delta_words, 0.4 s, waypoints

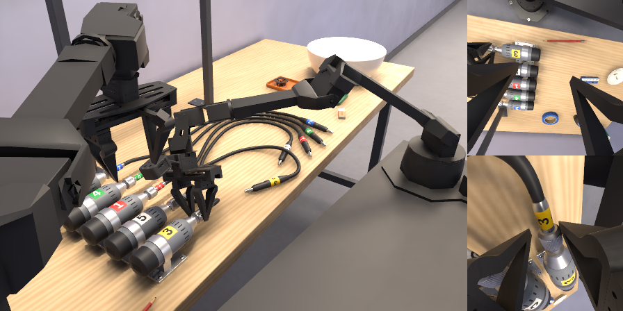R -78 570 684, 14 89 -44, 74 -39 -55, 36. L -147 329 510, -4 100 -2, -66 -4 -75, 66. Camera 613, 0 53 85, 100 0 0

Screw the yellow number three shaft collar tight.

R right 1 up 5 near 3 tipaway 19 cw 1 tipleft 25 close 1 L right 0
